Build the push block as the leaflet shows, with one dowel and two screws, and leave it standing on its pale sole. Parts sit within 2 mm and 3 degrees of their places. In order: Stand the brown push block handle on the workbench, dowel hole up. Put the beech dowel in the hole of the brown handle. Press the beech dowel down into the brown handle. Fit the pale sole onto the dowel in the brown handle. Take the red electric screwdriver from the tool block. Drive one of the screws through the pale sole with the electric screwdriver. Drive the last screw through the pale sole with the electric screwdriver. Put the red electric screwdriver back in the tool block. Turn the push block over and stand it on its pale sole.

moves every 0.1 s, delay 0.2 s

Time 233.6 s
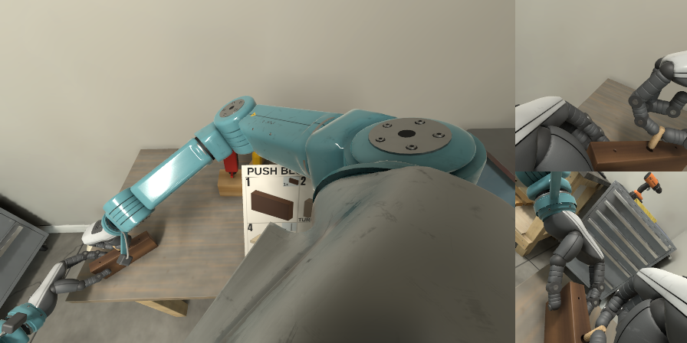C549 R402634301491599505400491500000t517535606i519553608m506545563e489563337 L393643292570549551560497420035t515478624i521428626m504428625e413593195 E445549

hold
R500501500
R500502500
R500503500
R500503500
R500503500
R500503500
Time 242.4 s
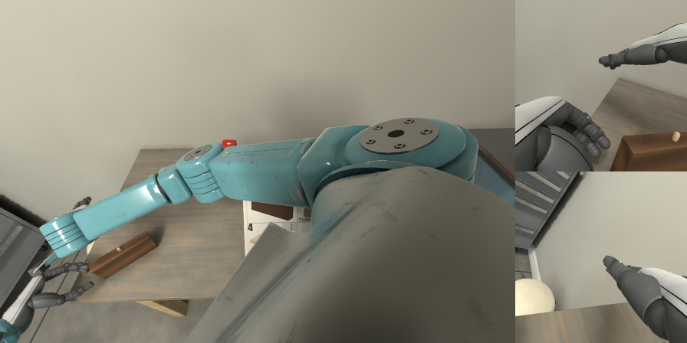C549 R385633313496600507435492576030t556604574i527645595m505653602e472572314 L384643284565557550561500421035t515478624i521428626m504428625e410591190 E445549

R499496500499500498500
L501500500
hold
hold
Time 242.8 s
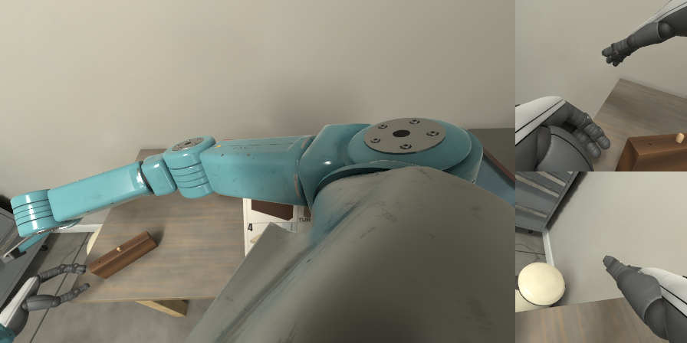C549 R385628312507600500435505576030t556604574i527645595m505653602e469567312 L383643283565557550561500421035t515478624i521428626m504428625e409591190 E445549

Rt503498501i500498502m500500501
Rt518481512i498490511m500494507
Rt521452530i496477521m500482515
Rt500424544i495468524m500465520
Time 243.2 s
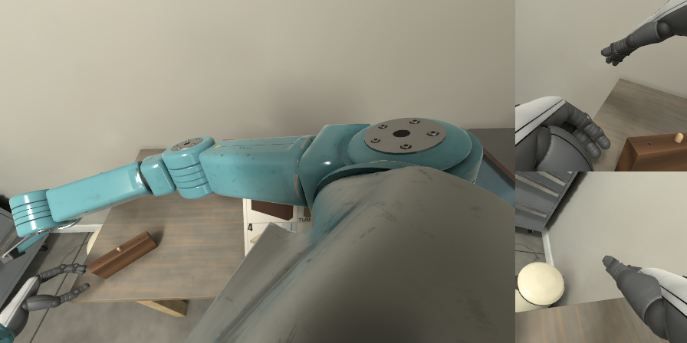C549 R385628312507600500435505576031t557603575i527644597m505653602e469567312 L383643283565557550561500421035t515478624i521428626m504428625e409591190 E445549

Rt458408541m499463517
Rt442426523i498481510
Rt456456506m500485503
Rt480478497
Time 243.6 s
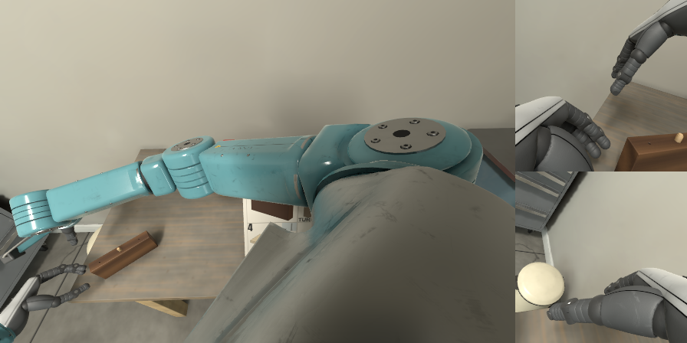C549 R385628312507600500435504576079t553521624i522613621m504617624e469567312 L383643283565557550561500421035t515478624i521428626m504428625e409591190 E445549

Rt490491497i500498501
R504496503500497499500 L500499500500499501500t500505500i500495500m500495500
R511488509499492497500 L500497499t500511500i500489500m500489500
R518478517499486495500 L500495499501499501500t500511500m500489500
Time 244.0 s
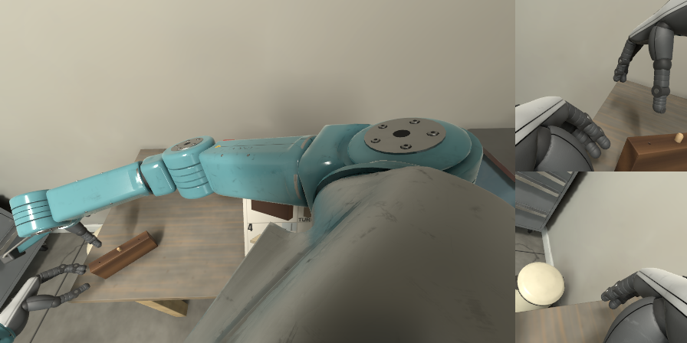C549 R385628312507600500435505576096t519489623i521606624m504607625e469567312 L383643283565557550561500421036t515478624i521428626m504428625e409591190 E445549

R525469522499481492500 L500494499501499502500
R529465525498478490500 L499493499501499502500
R531463526498477490500 L499492498501499502500
R532463526498477490500e526477534 L499491498502498503500
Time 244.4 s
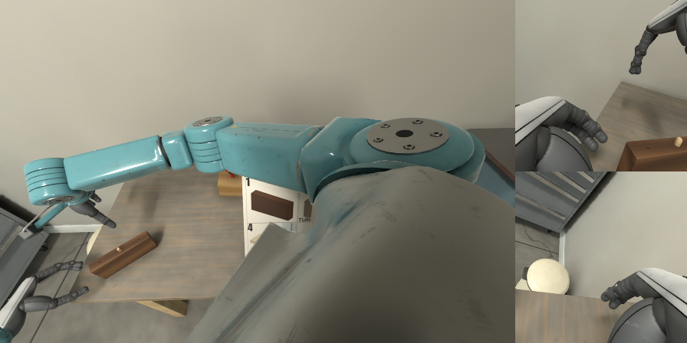C549 R394618320515599501420512559096t515488623i521606624m504607625e475564324 L383641283563558552562502422057t515489625i521417626m504417625e409591187 E445549

R534463525499476490500e526476530 L500490498502498503500
R536464524500476491500e528478527 L500489498502498503500
R539466522500475492500 L499488498502498503500
R542468519500475492500 L499487498502498504500
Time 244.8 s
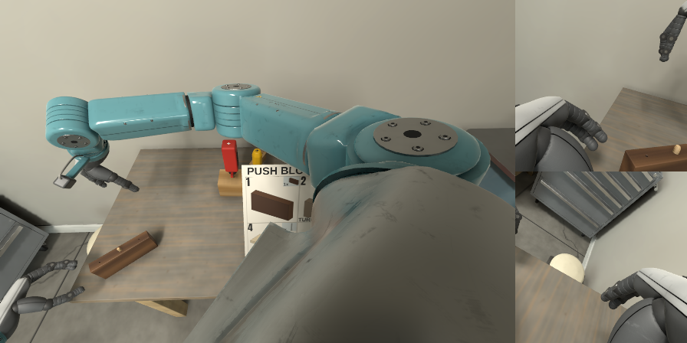C549 R408602331527596507407524529096t515488623i521606624m504607625e486555339 L382637282559559554564506423058t515490624i521417626m504417625e409591182 E445549

R544470516501475493500 L499486498502498504500
R546471514501475494500 L500486498502497504500e496495486
R548473512502475494500 L500486497503497504500e496494486
R550476511502475495500 L499485497503498504500e497495487
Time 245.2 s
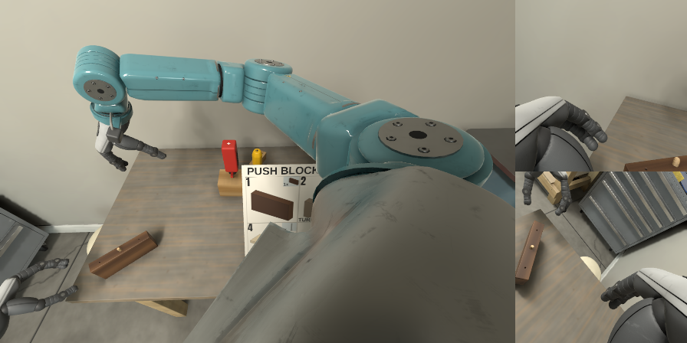C549 R426589339531593520406533495096t515488623i521606624m504607625e500548348 L382631282554561558566512426058t515490624i521417626m504417625e408590177 E445549

R552479509502475496500 L499486498502498504500
R554482510501475497500 L499486498502497504500
R555485511500475497500 L499485498503497505500
R555491512498476496500 L500487497503497505500
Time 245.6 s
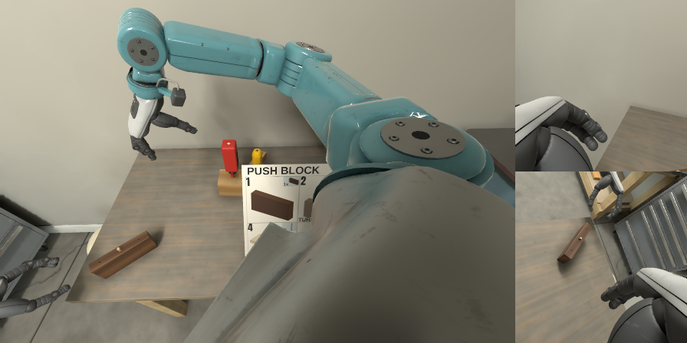C549 R448579344526590534415539463096t515488623i521606624m504607625e518543354 L381625281548562562568519429058t515490624i521417626m504417625e407588172 E445549

R555497514496477496500 L499488497503497505500
R554504517494478496500 L499490497503497505500
R553510519493480496500 L499491497503497505500
R552516520491482495500 L500493497503497505500
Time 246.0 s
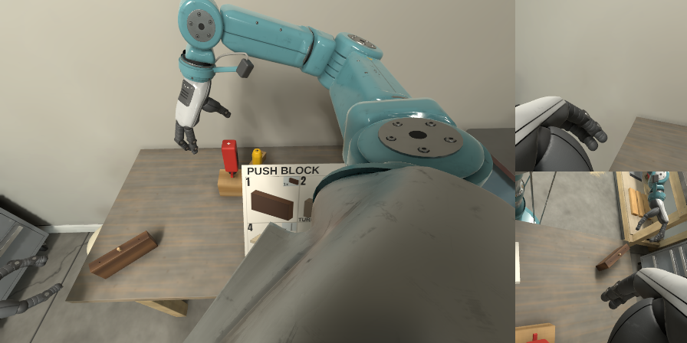C549 R470576349517591539435540436096t515488623i521606624m504607625e541541355 L380620280540563567569527433058t515490624i521417626m504417625e406586167 E445549

R549520521490484495500 L499495497503497505500
R547523521490485495500 L499496497503497505500
R546526522490486495500 L499497497503496506500
R545528521490486495500 L499498497503496506500
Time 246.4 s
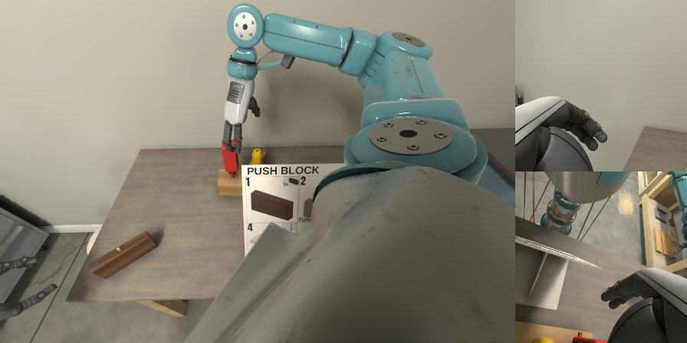C549 R492583357514594531456533417096t515488623i521606624m504607625e559539350 L380617279532563571570535438058t515490624i521417626m504417625e406585163 E445549

R544528520490486496500 L500499498503497505500
R544530519490487496500 L499500498503497505500
R543533517491489497500 L499501498503497505500
R541536513492490498500 L500502497503497505500
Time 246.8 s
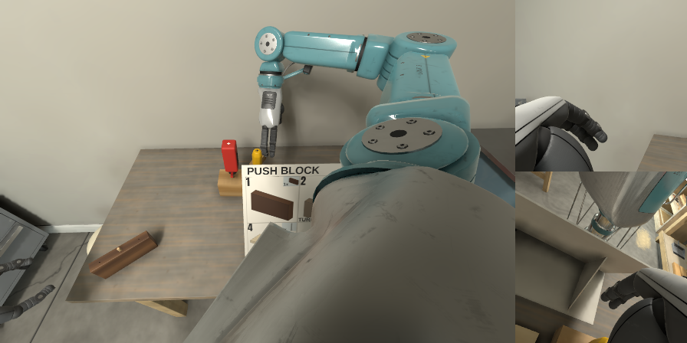C549 R511595365514597519476522405096t515488623i521606624m504607625e566537346 L379616278523562575570543443058t515490624i521417626m504417625e409587161 E445549

R539539510492491499500 L500502497503497505500
R537541507493493500500 L499502498502497504500
R536543504494494500500 L499501498502498504500
R534545502495495501500 L499501498502498504500
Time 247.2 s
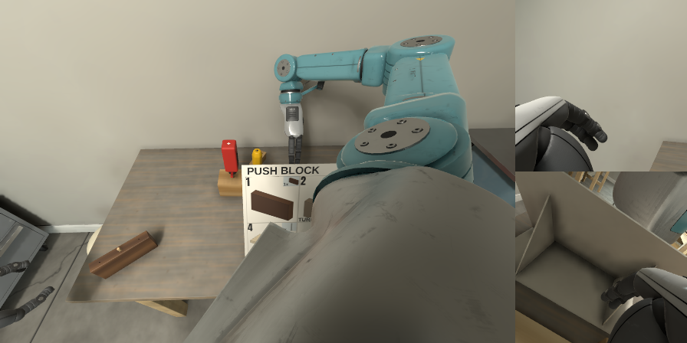C549 R528611370515599508489509401096t515488623i521606624m504607625e567538346 L378617276516560579569550448058t515490624i521417626m504417625e413591160 E445549

R532545502496496501500 L499501498501498503500
R526544502497497501500 L500502499501498502500
R517544501498498501500 L500501499501499502500
R508539500e483521506 L499501499502499502500
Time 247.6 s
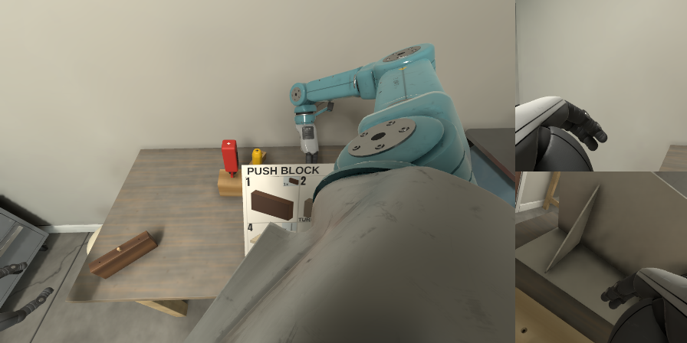C549 R542629371513599501496502400096t515488623i521606624m504607625e566543346 L378617276510559580568555451058t515490624i521417626m504417625e416593160 E445549

R504532500 L499501499501499502500
R501521501
R501510499
hold
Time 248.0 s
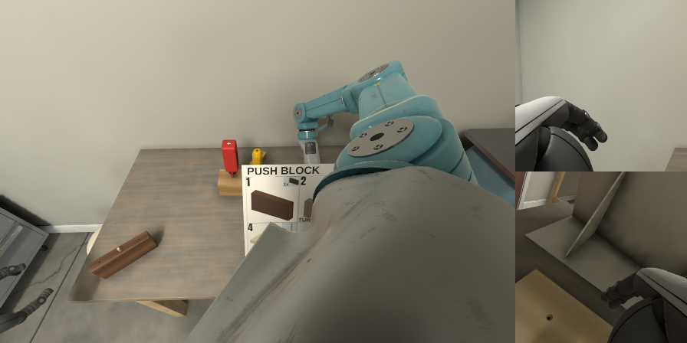C549 R546644371512599500497500400096t515488623i521606624m504607625e559551348 L378617275508558581567558453058t515490624i521417626m504417625e417594160 E445549

hold
hold
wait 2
R500506500500499500500
R500512500
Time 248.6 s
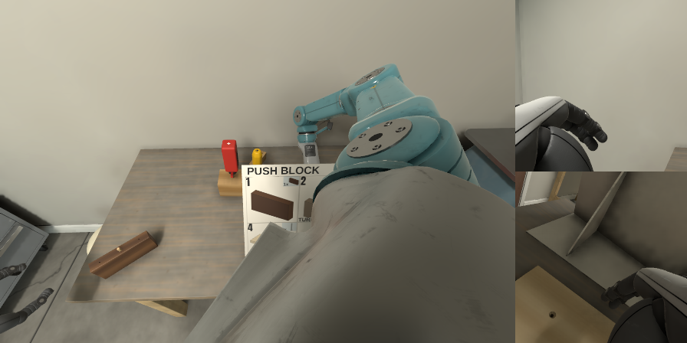C549 R546646371512599500497500400096t515488623i521606624m504607625e558553348 L378617275507558581567558453058t515490624i521417626m504417625e417594160 E445549

R500515500
R501513500500499500500
R500508500
hold
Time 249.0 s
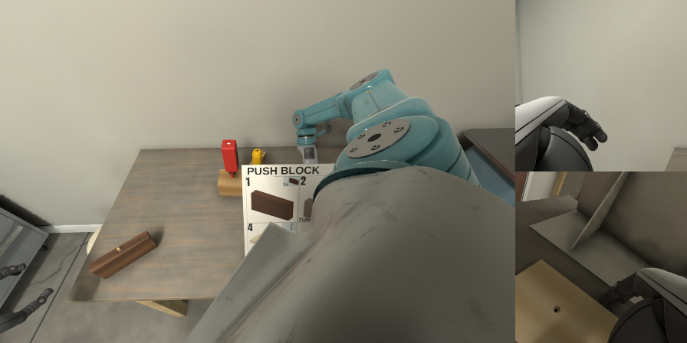C549 R546650371512599500498500400096t515488623i521606624m504607625e556556348 L378617275507558581567558453058t515490624i521417626m504417625e417594160 E445549

hold
hold
Rm499499501
hold
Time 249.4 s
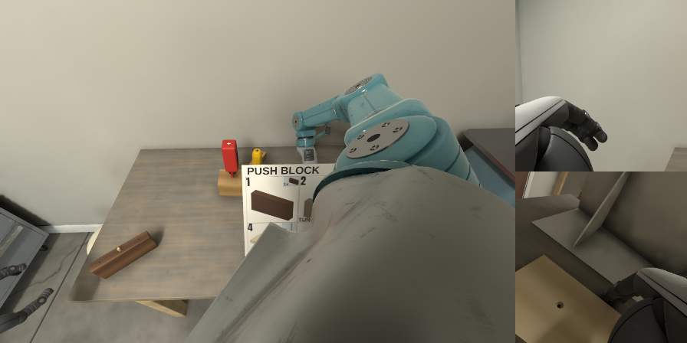C549 R546651371512599499498499400096t515488623i521606624m504607625e555557348 L378617276507558581567558453058t515490624i521417626m504417625e417594160 E445549

hold
Rt500504501i500499500m500498500
Rt500511501i500495501m500495500
Ri500495501
Rt500508501i500492501m500494501
Rt499500501m500493501
Ri500499500
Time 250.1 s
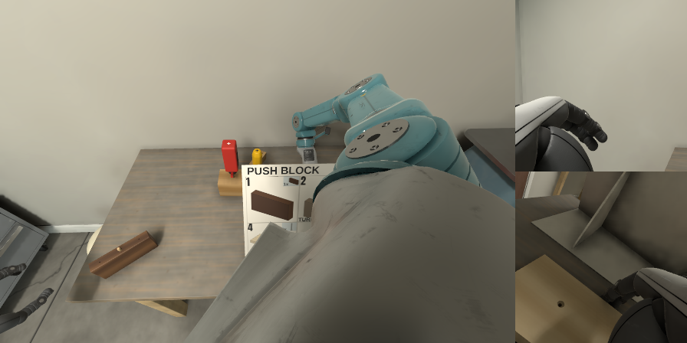C549 R546652371512599499499499400092t516497624i521601625m504606624e555558348 L378617276507558581567558453058t515490624i521417626m504417625e417594160 E445549

Ri500501500
Rm500493501
Rt501500500
Rt500499500
Rm500493501
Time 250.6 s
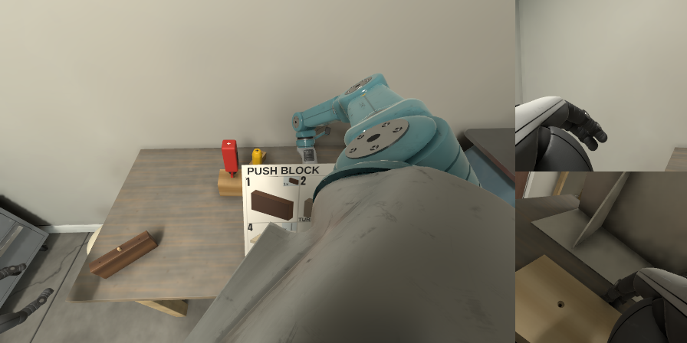C549 R546652371512599499499499400092t515495625i521600625m505604625e555558348 L378617276507558581567558453058t515490624i521417626m504417625e417594160 E445549

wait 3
Rt500499500m499493501
hold
hold
Rt500499500
Rm500499501
Rt500509502i500493501m500496501
Rt501523503i499484502m500491501
Rt501535502i499477502m500486501
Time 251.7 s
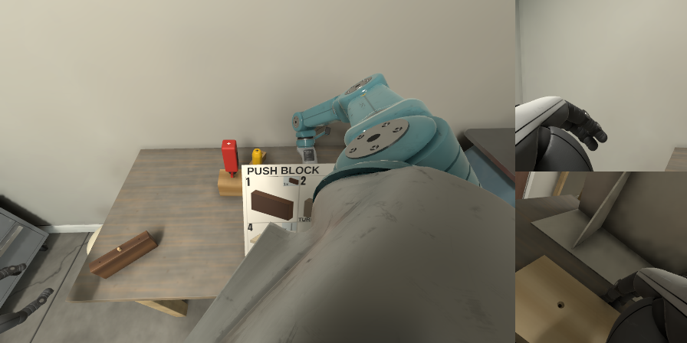C549 R546652371512599499499499400093t515492624i521600625m504602625e555558348 L378617276507558581567558453058t515490624i521417626m504417625e417594160 E445549

Ri499477502m500485501
Rt501531500i499475501m500486500
hold
hold
hold
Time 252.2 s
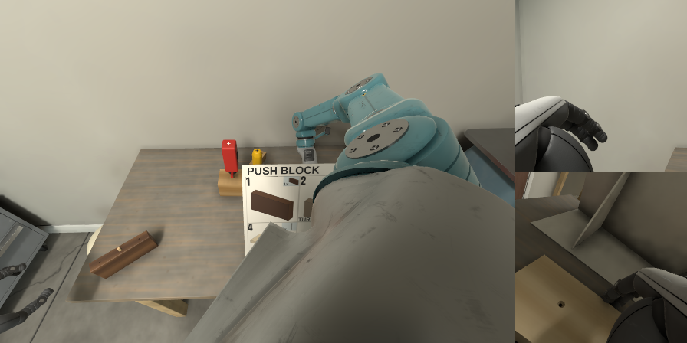C549 R546651371512599499499499400084t514499626i521598626m504599625e555557348 L378617276507558581567558453058t515490624i521417626m504417625e417594160 E445549

R500490502
R499476502502502499500
R496460503503509499500
R491450505504516498500
R487446508505522498500
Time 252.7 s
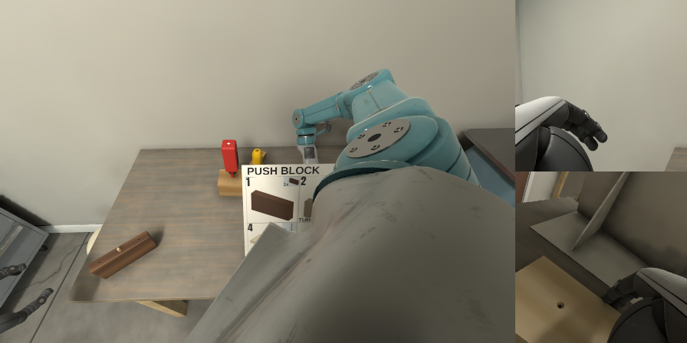C549 R546647371512599500498500400084t514498625i521596626m504597625e558554348 L378617275507558581567558453058t515490624i521417626m504417625e417594160 E445549

R485447509505525498500
R485447509505527498500
R484447508506527498500
R482448508505527498500
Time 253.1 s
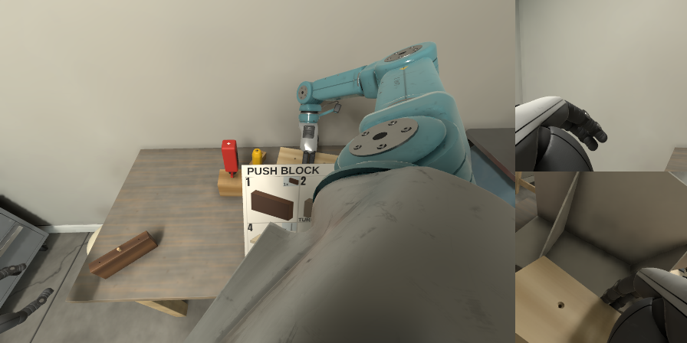C549 R541626374516599503469508405084t514498625i521596626m504597625e567541345 L378617275507558581567558453058t515490624i521417626m504417625e417594160 E445549

R479450508504527498500
R473452506502526497500
R468455504499526497500
R461461501496525498500
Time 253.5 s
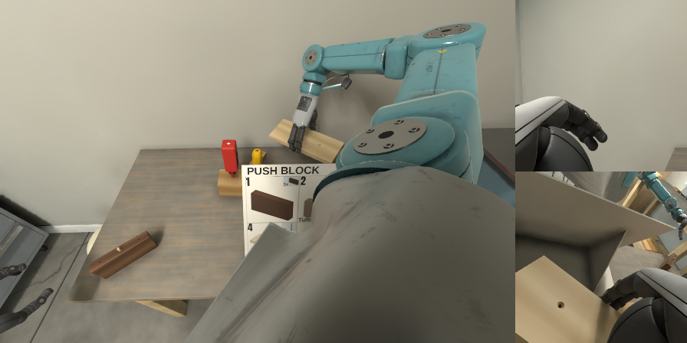C549 R534604378520598504436516425084t514498625i521596626m504597625e574533341 L378617275507558581567558453058t515490624i521417626m504417625e417594160 E445549

R456467499494524498500
R451474496492521499500
R448481494490519500500
R447488492488516500500
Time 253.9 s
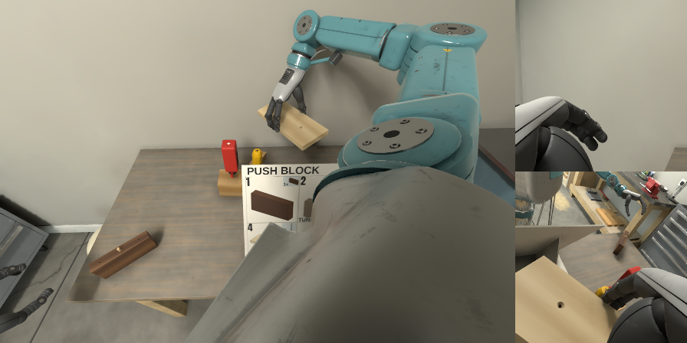C549 R518587378523597492414517452084t514498625i521596626m504597625e571534343 L378617275507558581567558453058t515490624i521417626m504417625e417594160 E445549

R446492491486514501500e468513515
R446495490486513501500
R446496490486513502500
R446498489486512502500t503532501m500490500
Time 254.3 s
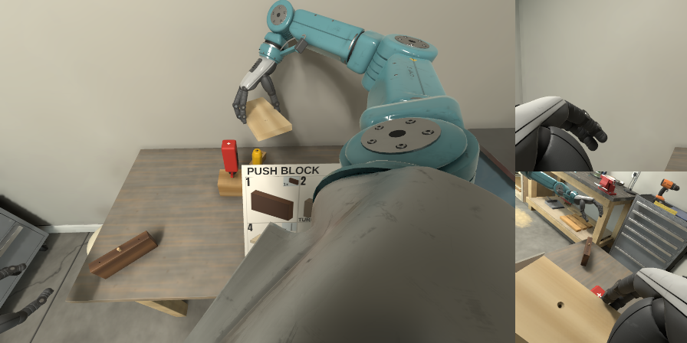C549 R496581374519594470405510472084t514498625i521596626m504597625e559540349 L378617275507558581567558453058t515490624i521417626m504417625e417594160 E445549

R447499488487512501500
R447500487488514499500
R447502486489516498500
R448504484490517495500
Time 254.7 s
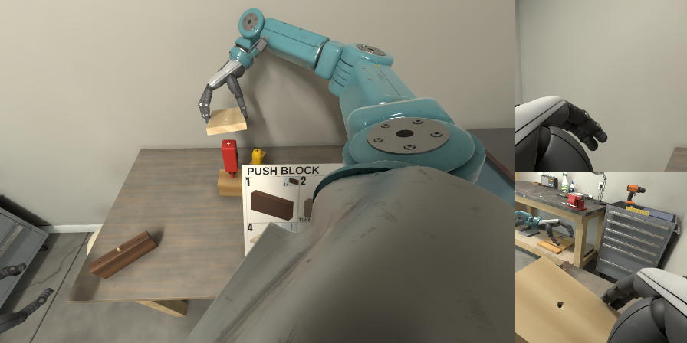C549 R475580370511587452401505486084t515498625i521596626m504597625e545545353 L378617275507558581567558453058t515490624i521417626m504417625e417594160 E445549

R449507482492518492500e476503501
R451510480494520489500e476500501
R454512479496521486500e476499500
R460514479498520483500e474499499
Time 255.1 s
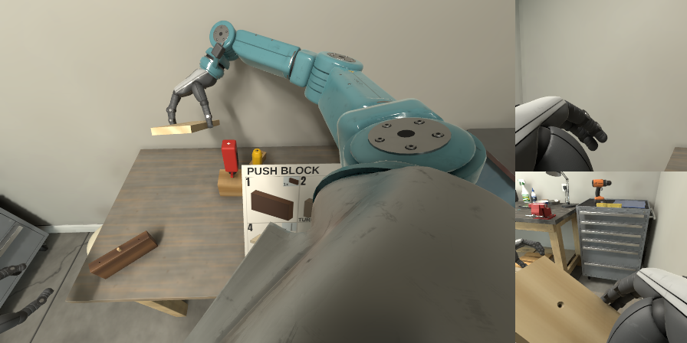C549 R450581362502577436401512511084t515498625i521596626m504597625e533548354 L378617275507558581567558453058t515490624i521417626m504417625e417594160 E445549

R465516480500520481500e473496498
R470516480501519480500e470493497
R472516480502518480500t501532500
R472519478503518480500
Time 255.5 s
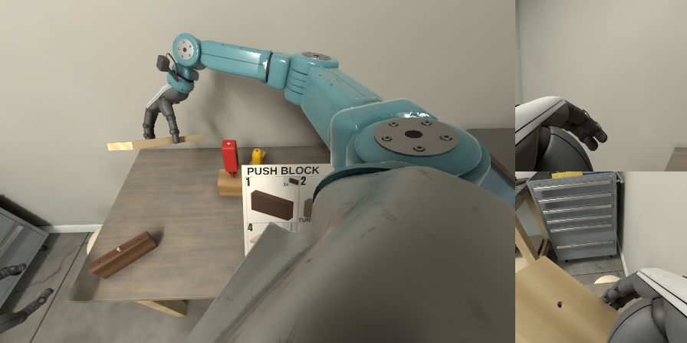C549 R432587353501574432414536537084t515498625i521596626m504597625e522547354 L378617275507558581567558453058t515490624i521417626m504417625e417594160 E445549

R470521476505518482500
R469525471510516486500
R469529467515512491500
R472530465520506498500
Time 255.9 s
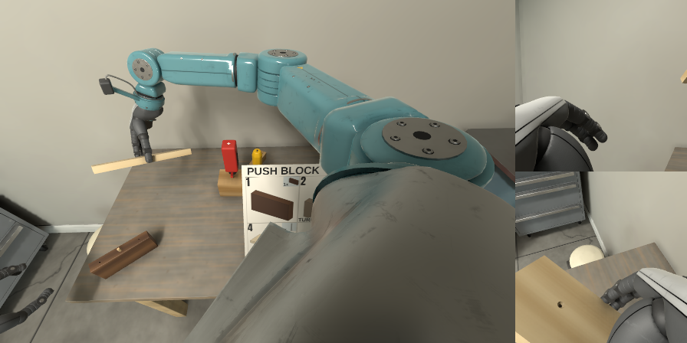C549 R420595344505576435440555559084t515498625i521597626m504597625e506545351 L378617275507558581567558453058t515490624i521417626m504417625e417594160 E445549

R475531464523500504500e474503485
R479530465524496508500e478505486
R482528467524494510500e478509484
R484529470523494511500e479514482
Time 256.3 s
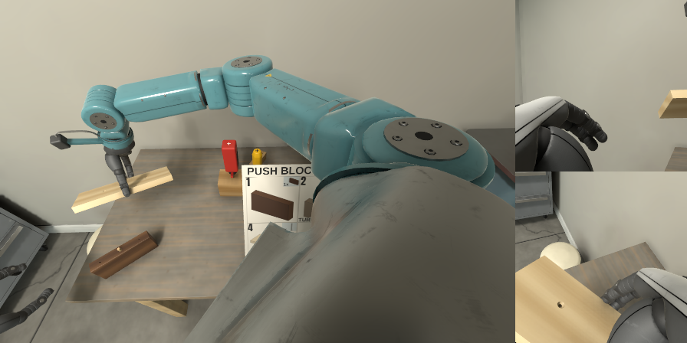C549 R410607332505588453450543576084t515498625i521597626m504597625e491546344 L378618275507558581567558453058t515490624i521417626m504417625e417594160 E445549

R485529473521494510500
R490528482513496507500
R496524493
R500515500501500501500
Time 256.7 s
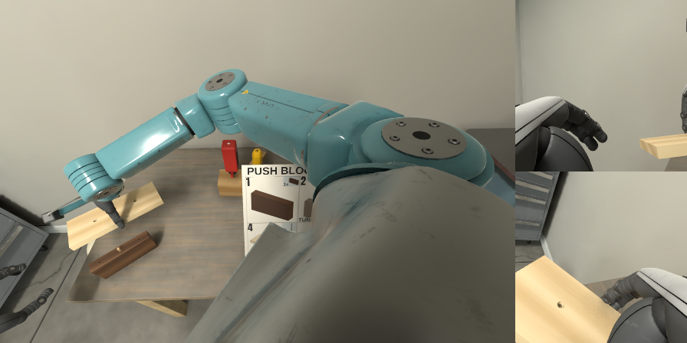C549 R401622319493599489439504579084t515498625i521597626m504597625e482552336 L378617275507558581567558453058t515490624i521417626m504417625e417594160 E445549

hold
hold
hold
R502499491
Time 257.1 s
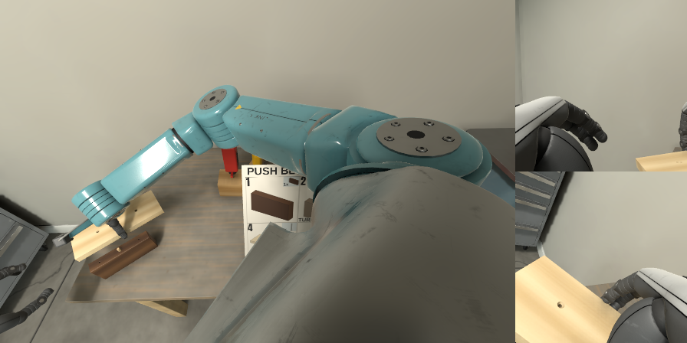C549 R399629317490599493438499579084t515498625i521596626m504597625e481556334 L378617275507558581567558453058t515490624i521417626m504417625e417594160 E445549

R505500481
R506500473501501500500t500532501i500477501e492501492
R507500471e490501490
R507501471501501500500
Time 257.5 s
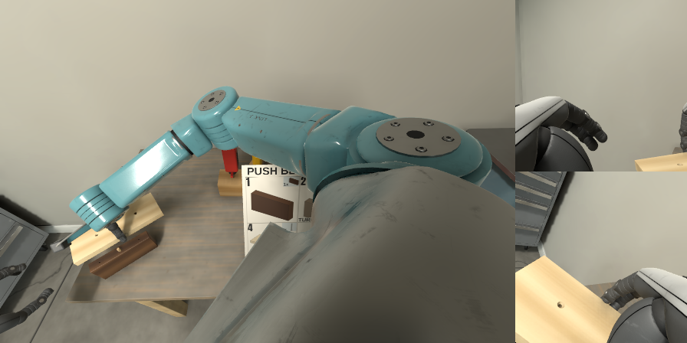C549 R400629313490599493438499579084t515498625i521596626m504597625e480557333 L378617275507558581567558453058t515490624i521417626m504417625e417594160 E445549

R506503475
R504506484
R502508494500500499500
R500508499
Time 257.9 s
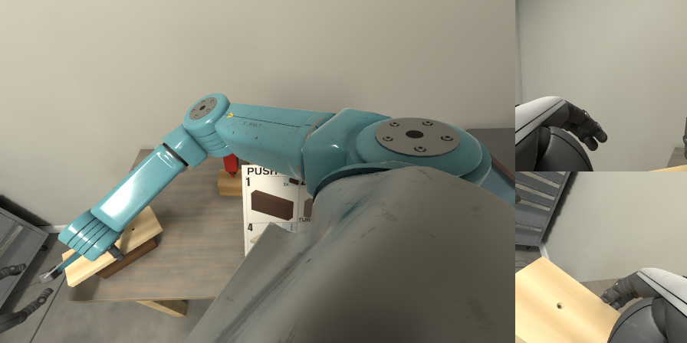C549 R403629303490599495440498580084t514497625i522596626m504597625e476558329 L378617275507558581567558453058t515490624i521417626m504417625e417594160 E445549

R500507500
R500507500
R500508500t503532501
R500510500
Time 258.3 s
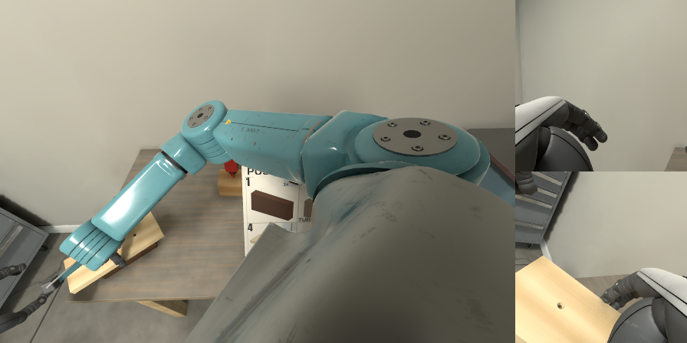C549 R403632300490599495440498580084t513497625i522596626m504597625e476560327 L378617275507558581567558453058t515490624i521417626m504417625e417594160 E445549

R500510501
R500509500
R501508500
hold
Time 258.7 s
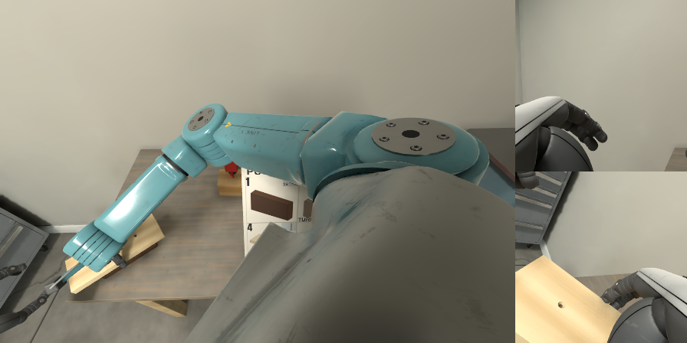C549 R403634300490599495440497580085t514497625i522596626m504597625e476562327 L378617276507558581567558453058t515490624i521417626m504417625e417594160 E445549

hold
R501510500
R501513500
R501512499t504532501i499477501
hold
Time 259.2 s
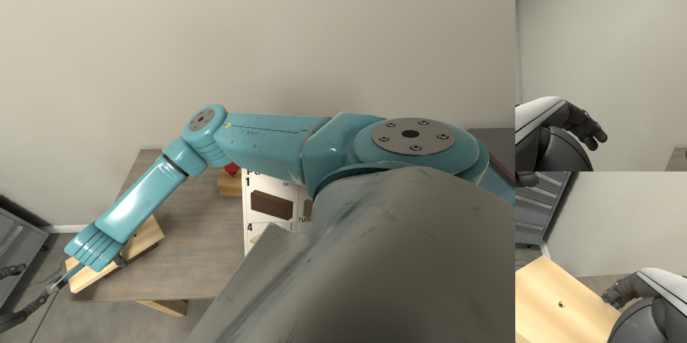C549 R403634300489599496440497580085t514497625i522596626m504597625e476562327 L377617276507558581567558453058t515490624i521417626m504417625e417594160 E445549

hold
R501509499499502499500
R501509499499503499500
hold
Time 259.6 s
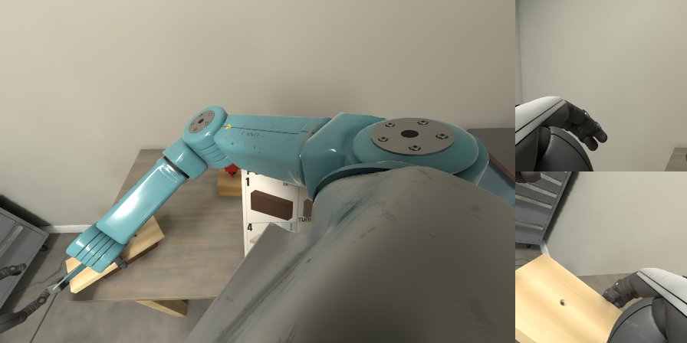C549 R403635300489599496440497580085t514497625i522597626m504597625e476563326 L377617276507558581567558453058t515490624i521417626m504417625e417594160 E445549

hold
R501505500t503524502i499482502m500492501e498498499
R501501500t501508501i500494501m500497500
Rt500499500i500501500m500501500
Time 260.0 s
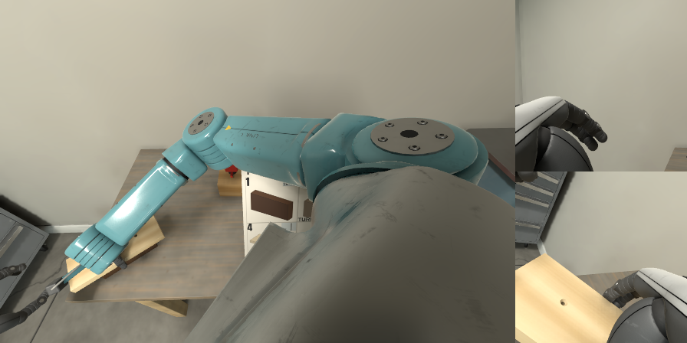C549 R403636300489599496442497581085t514497625i522597626m504598625e476563326 L377617276507558581567558453058t515490624i521417626m504417625e417594160 E445549

R501500499t499499500i500501500m500501500
R501493499t500499500i500501500m500502500
R500486500t500499500i500502500m500502500
R499479501t500497499i500506499m500507500
